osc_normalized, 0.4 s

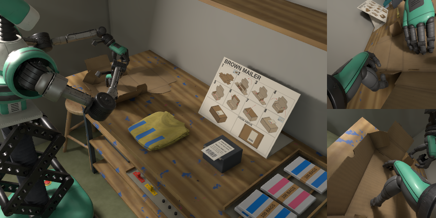R 493 0 11, 1 0 -100, 20 98 0, 96, tips 15 -16 120, 21 111 121, 3 117 119, -13 114 117, -28 111 97. L 645 134 54, 7 -16 -99, -41 90 -17, 15, tips 19 -26 105, 17 -69 108, 6 -44 74, -10 -40 66, -22 -39 59. Base. Camera -304 -1476 1060, 50 65 -58, 79 -61 0

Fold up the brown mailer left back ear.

[0.000, 0.000, 0.000, 0.000, 0.000, 0.000, -1.00, 0.000, -0.025, -0.008, 0.000, 0.011, 0.002, 0.000, 0.008, 0.001, 0.000, 0.000, 0.000, 0.000, 0.000, 0.000, -0.020, -0.269, -0.019, 0.000, 0.000, 0.000, 0.72, -0.010, 0.002, 0.004, 0.000, 0.000, 0.000, 0.000, 0.000, 0.000, 0.000, 0.000, 0.000, 0.000, 0.000, 0.000, 0.000, 0.000, 0.000]
